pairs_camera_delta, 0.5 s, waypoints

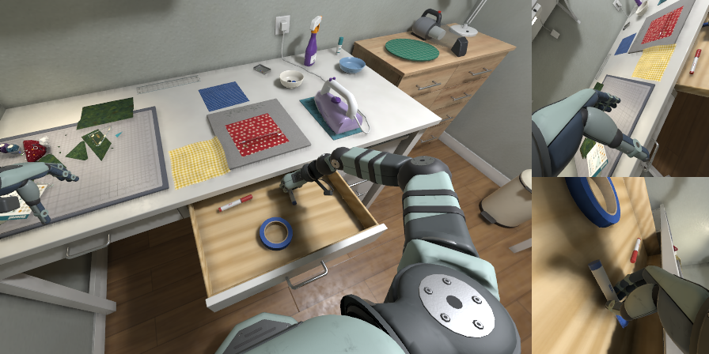R 92 46 862, -7 33 94, -97 18 -14, 11, tips 13 26 104, 18 50 106, 3 50 105, -10 46 102. L -417 41 447, 1 62 79, 3 79 -62, 81, tips 13 10 103, 18 -89 104, 3 -89 105, -11 -90 102. Base. Head -22 52. Camera 734, 0 -61 -79

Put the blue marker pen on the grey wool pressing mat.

R: position x=+17 y=+11 z=-85 rotation rx=-0.4 ry=+2.4 rz=+3.0 grip=-11 thumb thumb_x=+0 thumb_y=+15 thumb_z=-5 index index_x=-1 index_y=-11 index_z=-4 middle middle_x=+0 middle_y=-5 middle_z=-2 ring ring_x=+0 ring_y=-2 ring_z=-1 | L: position x=+0 y=+0 z=+0 | base forward=+0 left=+0 turn_left=+0.0
